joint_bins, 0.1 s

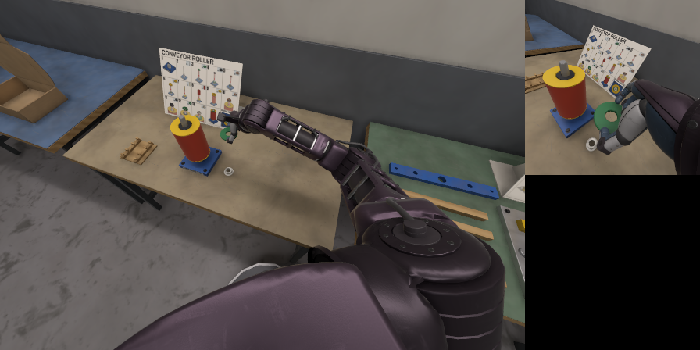R joints 44 35 -47 106 31 -70 77, 567 -77 240, 14 47 -87, 96 -28 0, 33, tips 14 8 93, 13 69 92, 6 38 53, -9 36 47, -18 35 43. Torso joints 767. Base. Camera 115 -27 693, 49 -19 -85, -36 -93 0

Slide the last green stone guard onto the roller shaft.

140 119 127 111 138 130 116 55 128 128 128 128 128 128 128 128 128 128 128 128 128 128 128 128 128 128 128
